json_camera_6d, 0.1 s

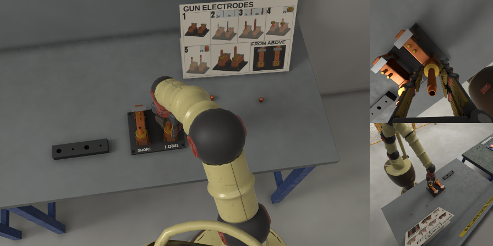R -53 16 1426, 1 39 92, 85 49 -22, 38. Camera 1428, 0 -39 -92
{"arm": {"position": [-0.053, 0.016, 1.426], "rotation": [0.534, -0.779, 0.328, 0.845, 0.488, -0.217], "gripper": 0.038}}

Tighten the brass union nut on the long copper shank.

{"arm": {"position": [-0.053, 0.016, 1.426], "rotation": [0.859, -0.473, 0.193, 0.511, 0.789, -0.341], "gripper": 0.028}}
